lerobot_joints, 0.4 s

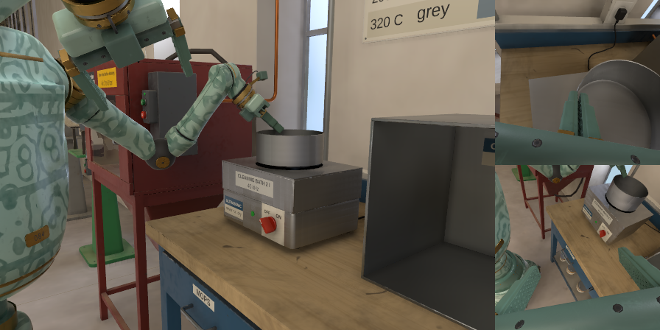R joints 73 41 -35 111 -100 104 -86, 418 -101 375, -5 79 -61, 86 35 38, 110. L joints 38 38 11 108 65 -120 -123, 550 496 268, 70 26 -67, 37 -93 3, 2. Torso joints 362. Camera 637 -576 358, -16 97 -18, 99 16 0
{"right_j1.pos": 73.2, "right_j2.pos": 41.2, "right_j3.pos": -34.8, "right_j4.pos": 110.5, "right_j5.pos": -100.5, "right_j6.pos": 103.9, "right_j7.pos": -86.0, "right_grip.pos": 100, "left_j1.pos": 38.2, "left_j2.pos": 37.5, "left_j3.pos": 10.9, "left_j4.pos": 107.6, "left_j5.pos": 64.7, "left_j6.pos": -119.6, "left_j7.pos": -122.9, "left_grip.pos": 2, "t1.pos": 362.3}

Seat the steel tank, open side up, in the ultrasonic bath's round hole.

{"right_j1.pos": 73.1, "right_j2.pos": 41.3, "right_j3.pos": -34.7, "right_j4.pos": 110.6, "right_j5.pos": -100.4, "right_j6.pos": 103.9, "right_j7.pos": -86.1, "right_grip.pos": 100, "left_j1.pos": 33.6, "left_j2.pos": 36.4, "left_j3.pos": 11.8, "left_j4.pos": 107.6, "left_j5.pos": 61.0, "left_j6.pos": -113.7, "left_j7.pos": -125.7, "left_grip.pos": 0, "t1.pos": 362.8}
